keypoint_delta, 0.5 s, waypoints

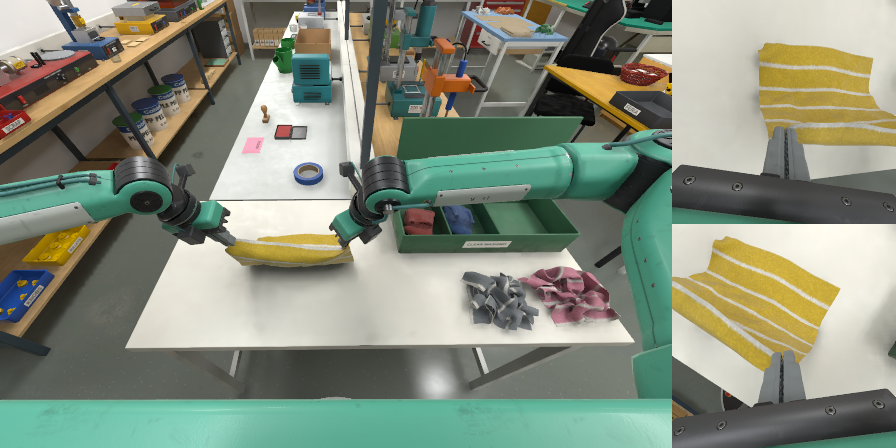R 21 463 357, -28 94 20, 77 9 64, 2. L -243 461 354, 28 94 20, 96 -27 -8, 2. Base. Head 0 49. Camera 634, 0 75 66, 100 0 0

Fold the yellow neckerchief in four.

R497520481501502490509504494 L502519482491505491499502489 B500500500
